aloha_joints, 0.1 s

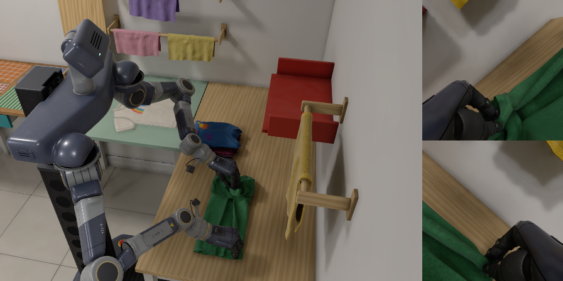R joints 57 59 -113 103 -3 -50 77, 534 -151 832, 34 3 -94, 94 10 34, 0, tips 16 40 125, 21 52 126, 7 50 126, -13 47 122, -28 49 110. L joints 55 62 -118 112 -5 -57 82, 489 117 850, 33 -5 -94, -93 16 -33, 0, tips 16 -42 125, 23 -52 126, 9 -53 127, -12 -47 122, -27 -49 110. Torso joints 568. Base. Camera 591 -945 1982, -13 75 -64, 99 17 0
[0.964, 1.084, -2.052, 1.958, -0.079, -0.996, 1.429, 0.00, 0.016, -0.042, 0.125, 0.023, -0.052, 0.126, 0.009, -0.053, 0.127, -0.012, -0.047, 0.122, -0.027, -0.049, 0.110, 0.998, 1.026, -1.971, 1.795, -0.056, -0.876, 1.349, 0.00, 0.016, 0.040, 0.125, 0.021, 0.052, 0.126, 0.007, 0.050, 0.126, -0.013, 0.047, 0.122, -0.028, 0.049, 0.110, 0.568, 0.000, 0.000, 0.000]

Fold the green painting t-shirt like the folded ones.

[0.950, 1.100, -2.034, 1.956, -0.024, -0.997, 1.415, 0.00, 0.016, -0.040, 0.122, 0.022, -0.060, 0.125, 0.005, -0.061, 0.125, -0.013, -0.063, 0.123, -0.029, -0.063, 0.111, 0.985, 1.048, -1.961, 1.794, 0.004, -0.879, 1.334, 0.00, 0.016, 0.038, 0.123, 0.021, 0.059, 0.126, 0.005, 0.061, 0.126, -0.014, 0.063, 0.123, -0.030, 0.064, 0.111, 0.568, 0.000, 0.000, 0.000]
